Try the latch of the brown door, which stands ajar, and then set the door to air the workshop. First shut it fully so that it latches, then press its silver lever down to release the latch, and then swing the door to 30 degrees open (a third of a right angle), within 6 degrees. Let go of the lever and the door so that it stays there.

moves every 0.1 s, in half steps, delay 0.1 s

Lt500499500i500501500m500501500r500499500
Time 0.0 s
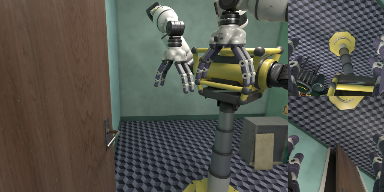C515 R541559521500600500566500425202t529383735i529616735m471616735r471384735e519436631 L591536462500600500434500575202t529617735i529383734m471383734r471617734e674476381

L493504494501498504500t500488500i500512500m500512500r500488500
L483512483506498509500i500512500m500512500r500488500
L470522469510496513500t500490500i500511500m500511500r500489500
L457530457512492519500t500494500i500511500m500511500r500489500
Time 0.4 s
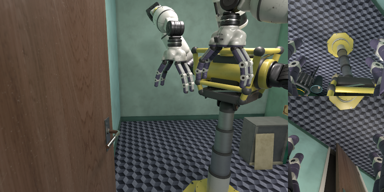C515 R541559521500600500566500425202t529383735i529616735m471616735r471384735e519436631 L587539459495600504432494574183t529605735i529396735m471396735r471604735e677481378

L447538448514490525500t500495500i500511500m500511500r500489500e555560461
L440542442516490530500t500494500i500511500m500511500r500489500e565570459
L434546438518490534500t500493500i500511500m500511500r500489500e569582457
L431548435519488536500t500492500i500511500m500511500r500489500e571586461
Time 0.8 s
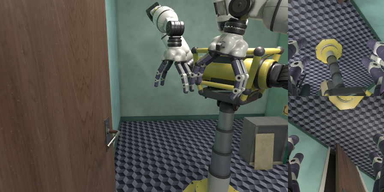C515 R541559521500600500566500425202t529383735i529616735m471616735r471384735e519436631 L574547447475596514431473567162t529597735i529409735m471409735r471591735e688495370

L432548437518488534500t500492500i500511500m500511500r500489500e569582468
L430548438519488536500t500492500i500511500m500511500r500489500e569580474
L431548439519488536500t500491500i500511500m500511500r500488500
L427548436519486536500t500491500i500512500m500512500r500488500
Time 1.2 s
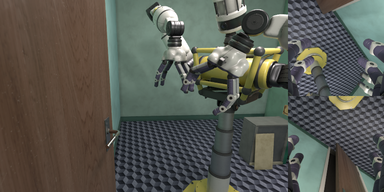C515 R541559521500600500566500425202t529383735i529616735m471616735r471384735e519436631 L557557435453585524435449556138t529586735i529423735m471423735r471577735e700512364

L429546440519486536500t500491500i500512500m500512500r500488500
L424548440519486536500t500491500i500512500m500512500r500488500
L425550442519486536500t500490500i500512500m500512500r500488500e538568493
L425550442517486536500t500490500i500512500m500512500r500488500e531562496
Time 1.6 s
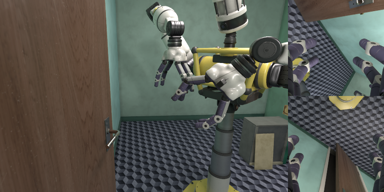C515 R541559521500600500566500425202t529383735i529616735m471616735r471384735e519436631 L540567423434569530444428542111t529574735i529437735m471437735r471563735e707527362

L424546444517486536500t500490500i500512500m500512500r500488500e526564496
L425546446519486536500t500489500i500512500m500512500r500488500e512562497
L419548448519486536500t500488500i500512500m500512500r500488500
L418548451519486536500t500488500i500511500m500511500r500489500
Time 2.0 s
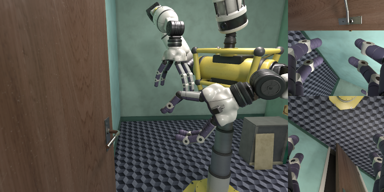C515 R541559521500600500566500425202t529383735i529616735m471616735r471384735e519437631 L523576411418547531460413527083t529560735i529451735m471451735r471548735e708539361

L415544454519486536500t500488500i500506500m500506500r500495500
L412544458519486536500t500487500i500504500m500504500r500496500e460576503
L419538465516486530500t500493500i500501500m500501500r500499500e453570506
L435530472512486525500t500494498i500511497m500512497r500488497e458564508
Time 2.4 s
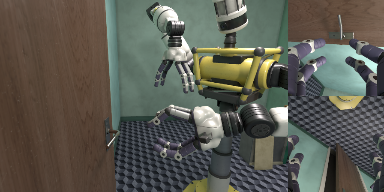C515 R541559521500600500566500425202t529383735i529616735m471616735r471384735e519436631 L504583404408524530479403513062t529545735i529458735m471458735r471542735e699556362

L449522480510488520500t500495500i500501500m500501500r500499500e468566511
L450520483510490520500t500492499i500510498m500509498r500491498e464578517
L445518487510492520500t500498500i500495501m500495501r500505501e460590524
L443516493510492520500i500496501
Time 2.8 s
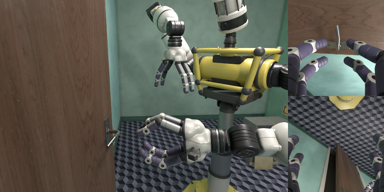C515 R541559521500600500566500425202t529383735i529616735m471616735r471384735e519436631 L493586400404509526491400505048t529539734i529465733m471465733r471535733e691575366

L454510499509492516500
L467508503507492512500t500501501
L483500500
L494500502501496504500
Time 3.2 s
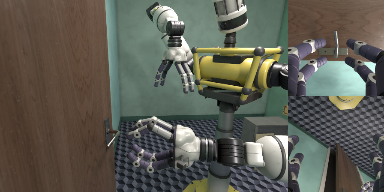C515 R541559521500600500566500425202t529383735i529616735m471616735r471384735e519436631 L486588400403501523499400500056t529541735i529459735m471460734r471540734e685589371

L499498498
hold
L496500501t500492500i500507500m500506501r500494501
L489500504t500487500i500512500m500511501r500489501
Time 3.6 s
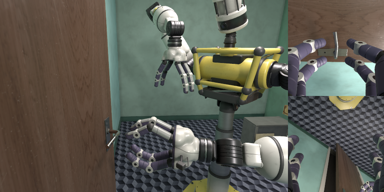C515 R541559521500600500566500425202t529383735i529616735m471616735r471384735e519436631 L485587400402500522500400500054t529540735i529460735m471460734r471540734e685589371

L479500506i500512500m500512500r500488500
L467500509t500496498i500506498m500506498r500494498
L458500513t500488496i500517494m500517494r500483494
L449500514t500495498i500506498m500507498r500494498
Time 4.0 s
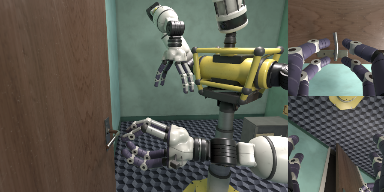C515 R541559521500600500566500425202t529383735i529616735m471616735r471384735e519436630 L479587402403500523500400500028t529527733i529474733m471473733r471527733e678589372

L445502513t500491498i500512497m500513497r500488497
L443502514t500504502i500494503m500495503r500505503
L447502513t500506502i500492503m500492503r500507503
L453500512
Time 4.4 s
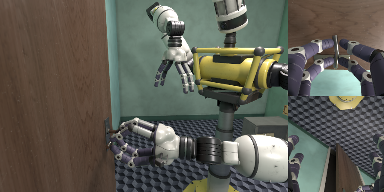C515 R541559521500600500566500425202t529383735i529616735m471616735r471384735e519436630 L468587405403500523500400500018t529523733i529479732m471480732r471521732e669590375

L459500510t500503501
L466500507
L472500505
L475500503
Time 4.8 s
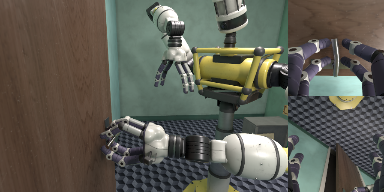C515 R541559521500600500566500425202t529383735i529616735m471616735r471384735e519436630 L460587407403500523500400500030t529528734i529472734m471473734r471527734e660590378

L478500504500498500500
L476502505500496500500
L473502507500494500500
L467500509500494500500
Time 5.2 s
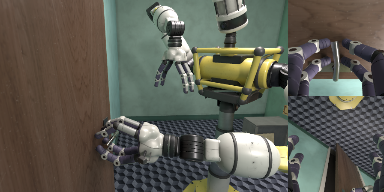C515 R541559521500600500566500425202t529383735i529616735m471616735r471384735e519436630 L455587408402500521500400500029t529528734i529473734m471473734r471527734e655589379

L463500510499494498500
L458500508499492498500
L454500510499490498500
L451502511499490498500e445440507
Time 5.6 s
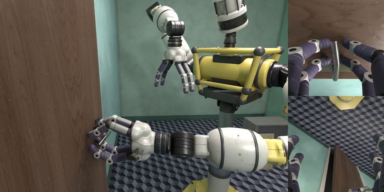C515 R541559521500600500566500425202t529383735i529616735m471616735r471384735e519436630 L447587410401499516501400500029t529528734i529473734m471473734r471527734e647581379

L447500508499490498500e443448514
L445502509499490498500e441448519
L447498506499490498500
L451500507499490498500
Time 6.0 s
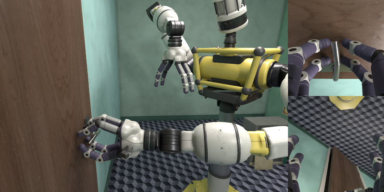C515 R541559521500600500566500425202t529383735i529616735m471616735r471384735e519436630 L435587411400499509501400500030t529528734i529472734m471473734r471527734e636573383

L457502504499490498500
L459500506501492497500
L463500504501492497500
L467500504499492498500
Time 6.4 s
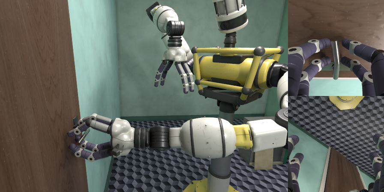C515 R541559521500600500566500425202t529383735i529616735m471616735r471384735e519436630 L426587412400499504500400500030t529528734i529472734m471473734r471527734e626568388

L473500502499494498500
L477502501499494498500
L479500502
L481498501500496500500
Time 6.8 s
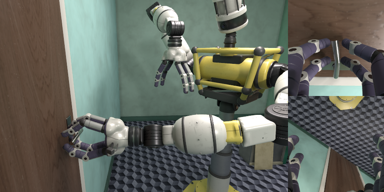C515 R541559521500600500566500425202t529383735i529616735m471616735r471384735e519436630 L420587412400500500500400500030t529528734i529472734m471473734r471527734e618565393

L484500502500496500500
L483500500
L481500501500496500500
L481500501i500500501
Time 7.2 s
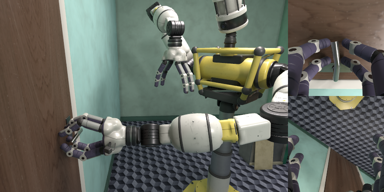C515 R541559521500600500566500425202t529383735i529616735m471616735r471384735e519436630 L417587412400500498500400500029t529528734i529472734m471473734r471527734e616565395

L480500499m500499501r500501501
L480500499
L486500501500498500500i500499501
hold
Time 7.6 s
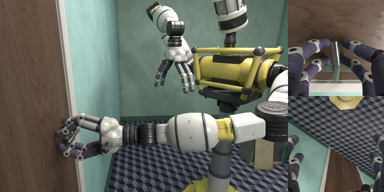C515 R541559521500600500566500425202t529383735i529616735m471616735r471384735e519436630 L415587412400500497500400500029t529528734i529473734m471472735r471528735e613565397

hold
hold
L498500501
L504500500
L509500501
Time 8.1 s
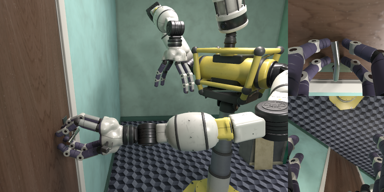C515 R541559521500600500566500425202t529383735i529616735m471616735r471384735e519436631 L415587413400500496500400500030t529528734i529473735m471472735r471528735e613564397

L513500501t500496500i500505500m500506500r500494500
L513502501i500506500
R500500500 L511502500t500496500i500506499r500494499
L507502501502500499500t500496501i500506500m500506500r500494500
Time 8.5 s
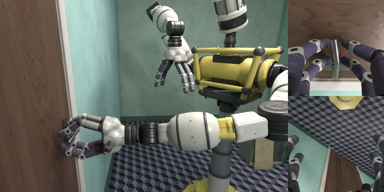C515 R541559521500600500567500425202t529383735i529616735m471616735r471384735e519436630 L418587413400500496500400500022t529524734i529476735m471477735r471523735e615563395

L506504500506500500500t500496501i500506500m500506500r500494500
R500500500 L504512500518500502500t500495500i500505500m500506500
L502520499529500502500t500494500i500506500m500506500r500494500
L499526503535500501500t500494500i500506500m500506500r500494500
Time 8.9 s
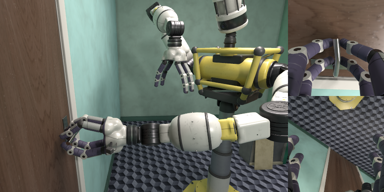C515 R541559521500600500566500425202t529383735i529616735m471616735r471384735e519436631 L419589413400500496500400491011t529519735i529483735m471483735r471517735e617567395

L500526506538500502500t500498500i500506500m500506500r500494500
L502532510538500502500t500498498i500506499m500506499r500494499
L501534513538500502500t500489495i500508496m500508496r500492496e506556515
L500532515540500503500t500479491i500518490m500519490r500481490e503554518
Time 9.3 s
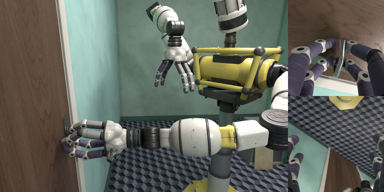C515 R541559521500600500566500425202t529383735i529616735m471616735r471384735e519436631 L418594414400501496501406465007t529523737i529490734m471489735r471512735e617576397

L501530519540500503500t500470487i500527484m500530483r500470483e504560522
L503530523540500503500t500472487i500526485m500532482r500468482e507560523
L503530525538500502500i500524487m500531483r500469483e507558523
L508526525531500503500t500477489i500520489m500527485r500473485e509550518
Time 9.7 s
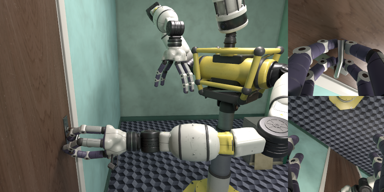C515 R541559521500600500566500425202t529383735i529616735m471616735r471384735e519436631 L418598416400501496502418443000t529516734i529497730m471491733r471510733e618583400

L511518522524500501500t500483492i500512494m500519490r500481490e513540510
L519512514513502501500t500502500i500490504m500495501r500505501e519530499
L526510511505504502500t500500499i500492503m500497500r500503500e527520487
L538508509503508501500t500495497i500497501m500503498r500497498
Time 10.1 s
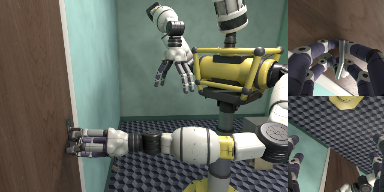C515 R541559521500600500566500425202t529383735i529616735m471616735r471384735e519437631 L421600418400501497501429430000t529519735i529495731m471489733r471511733e622589399

L547508505503510501500t500482492i500515492m500518491r500482491
L556506501501510502500t500471487i500529485m500530484r500470484
L565506500500512500500t500473488i500526486m500528484r500472484
L565502496492512501500t500482492i500513493m500518490r500482490
